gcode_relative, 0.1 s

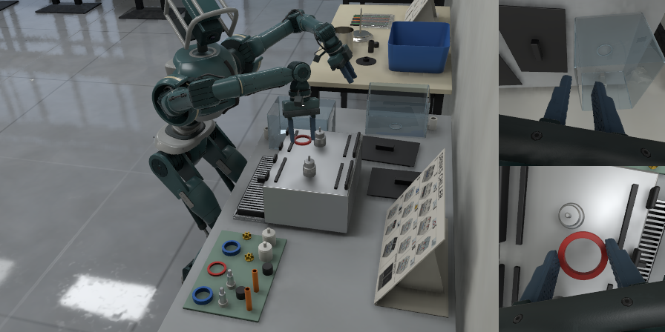R 521 -186 269, 16 -22 -96, -80 -60 1, 55. L 480 341 245, 49 13 -86, -2 99 14, 26. Base. Camera 1187 -1541 1158, -45 70 -55, 86 50 -7

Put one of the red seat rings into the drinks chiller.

T1 G91 G1 X-0.2 Y28.3 Z0.6 A0.0 B-0.2 C5.3 S45.1
